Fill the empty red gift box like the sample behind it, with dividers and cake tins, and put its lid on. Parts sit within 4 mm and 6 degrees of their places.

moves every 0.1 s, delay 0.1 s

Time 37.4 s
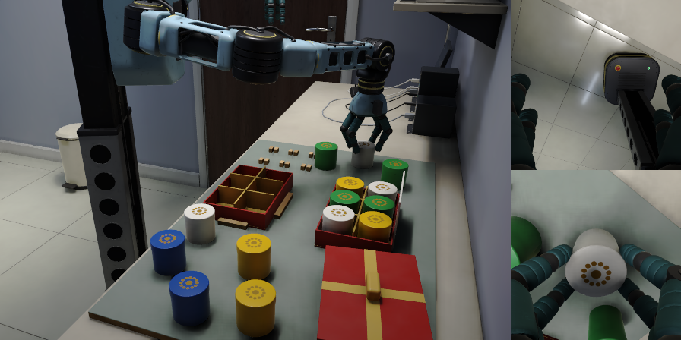C526 R566604502500600500597500525041t519472631i519529632m481529632r481472631e499543464 L515545637500600500508500400112t519566631i519434631m481434631r481566631e449505674

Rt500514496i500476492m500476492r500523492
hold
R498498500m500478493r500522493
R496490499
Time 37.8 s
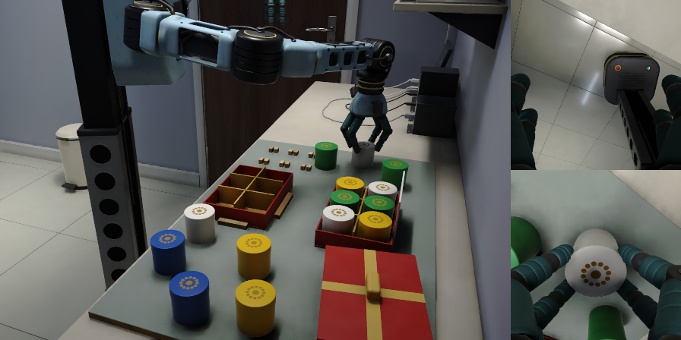C526 R566604502500600500597500525037t519474630i519527631m481526631r481473631e499543464 L515545637500600500508500400112t519566631i519434631m481434631r481566631e449505674

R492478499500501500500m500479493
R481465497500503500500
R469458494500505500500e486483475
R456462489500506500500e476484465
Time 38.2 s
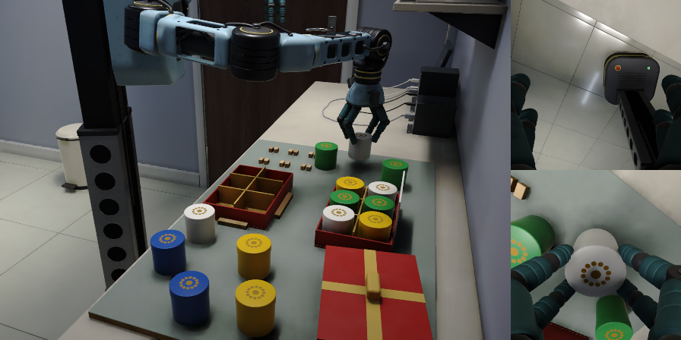C526 R564598501500600500597500524037t519474630i519527631m481526631r481473631e498541461 L515545637500600500508500400112t519566631i519434631m481434631r481566631e449505674

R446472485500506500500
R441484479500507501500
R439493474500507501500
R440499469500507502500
